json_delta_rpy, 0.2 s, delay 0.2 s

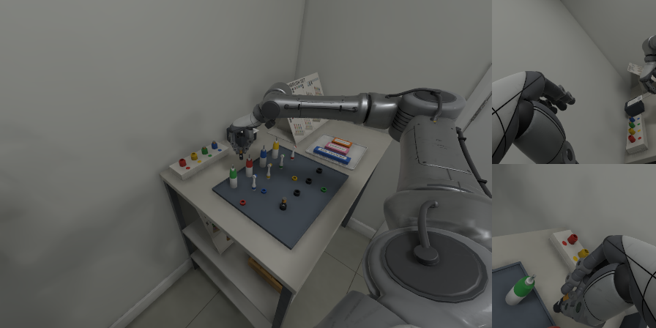R 660 -359 148, 7 -1 -100, 73 69 4, 5, tips 17 39 134, 26 60 136, 7 60 135, -11 46 60. L 561 224 369, 42 -51 -75, -44 61 -66, 104, tips 9 10 133, 25 -112 135, 6 -113 135, -11 -113 131. Base. Head -32 37. Camera 129 -47 548, 67 -42 -61, -53 -85 0

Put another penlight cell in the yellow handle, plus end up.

{"right": {"position": {"x": 41.3, "y": 27.2, "z": -0.9}, "rotation": {"roll": -0.5, "pitch": -0.5, "yaw": 0.0}, "grip": 0.00}}
